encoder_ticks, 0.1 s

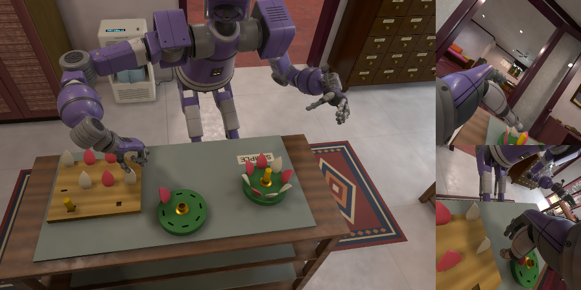R joints 90 86 -58 95 -59 90 67, 402 -395 836, 19 2 -98, -46 89 -7, 31, tips 15 23 124, 24 70 125, 7 70 125, -10 40 66. L joints 13 26 34 128 108 -43 11, 436 254 946, 40 -91 -12, -86 -33 -38, 96, tips 15 12 123, 21 -106 124, 4 -106 125, -13 -107 122. Torso joints 300. Base. Camera 1055 -346 1612, -63 23 -74, 30 95 3
3072,3021,1385,3132,1381,3072,2812,31,15,23,124,24,70,125,7,70,125,-10,40,66,2201,2347,2437,3506,3272,1561,2171,96,15,12,123,21,-106,124,4,-106,125,-13,-107,122,300,0,0,2048

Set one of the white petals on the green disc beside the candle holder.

3063,3052,1386,3179,1343,3086,2728,31,16,24,124,25,70,126,7,70,126,-10,40,66,2201,2347,2437,3505,3272,1561,2172,96,15,12,123,21,-106,124,4,-106,125,-13,-107,122,300,0,0,2048
